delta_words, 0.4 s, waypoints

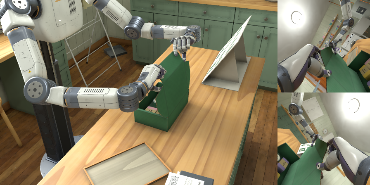R 67 583 987, 64 54 55, 8 -75 65, 43, tips 17 7 124, 14 86 125, 6 44 74, -10 40 66, -21 39 60. L 163 583 1162, -13 53 -84, 51 76 41, 42, tips 17 -7 125, 14 -86 125, 6 -44 74, -10 -40 66, -21 -39 60. Base. Camera 1624, -2 55 84, 100 3 0

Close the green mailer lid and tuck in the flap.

R right 8 down 16 away 4 tipnear 27 cw 2 tipright 12 close 1t494501500i501500500m500500500r500501500l500500500 L right 1 down 16 near 10 tipaway 4 ccw 2 tipright 29 close 21t498486499i502514499m500500497r500499497l500500497 B500500500
